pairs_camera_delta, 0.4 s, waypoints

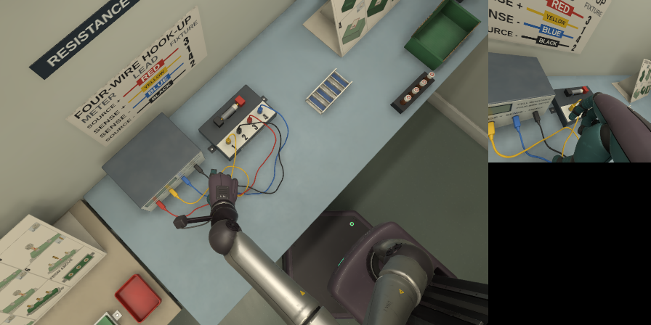R -86 73 990, -17 11 98, 4 -99 11, 40, tips 15 9 124, 15 84 125, 6 44 74, -10 40 66, -21 39 60. Base. Camera 1160, 0 -22 -98

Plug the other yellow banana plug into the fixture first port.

position x=-1 y=+50 z=-16 rotation rx=-2.8 ry=-13.4 rz=+18.1 grip=-1 thumb thumb_x=+0 thumb_y=+0 thumb_z=+0 index index_x=+0 index_y=+0 index_z=+0 middle middle_x=+0 middle_y=+0 middle_z=+0 ring ring_x=+0 ring_y=+0 ring_z=+0 little little_x=+0 little_y=+0 little_z=+0 | base forward=+0 left=+0 turn_left=+0.0
